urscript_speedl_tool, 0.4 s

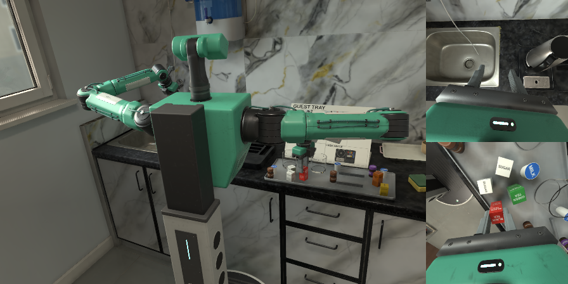R 344 726 1297, 0 100 0, 75 0 66, 28. L -257 459 1777, 24 81 53, 79 15 -59, 56. Base. Camera 804, -4 39 92, 99 10 0

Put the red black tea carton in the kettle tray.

speedl(in_tool([0.108, 0.031, -0.161, 0.00, 0.00, -0.10]), a=5) # right
rq_move(196) # right
speedl(in_tool([0.000, 0.001, -0.001, 0.00, 0.00, 0.00]), a=5) # left
rq_move(124) # left
set_base([0.000, 0.000, 0.000])
